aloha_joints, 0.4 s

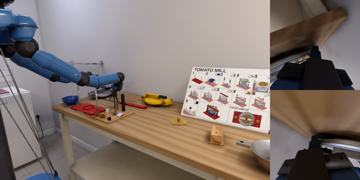R joints 1 48 43 46 -75 78, 755 -77 34, 28 69 -67, -94 6 -34, 0. L joints 0 46 43 51 -69 62, 762 51 33, 35 -73 -59, 83 -5 56, 0. Torso joints 629. Base. Camera -242 -1344 403, 68 70 -22, 71 -71 -5
[-0.003, 0.804, 0.750, 0.894, -1.198, 1.075, 0.00, 0.024, 0.835, 0.747, 0.803, -1.307, 1.361, 0.00, 0.629, 0.000, 0.000, 0.000]

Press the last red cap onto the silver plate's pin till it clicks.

[0.003, 0.805, 0.750, 0.893, -1.203, 1.073, 0.25, 0.026, 0.834, 0.749, 0.808, -1.311, 1.358, 0.00, 0.629, 0.000, 0.000, 0.000]
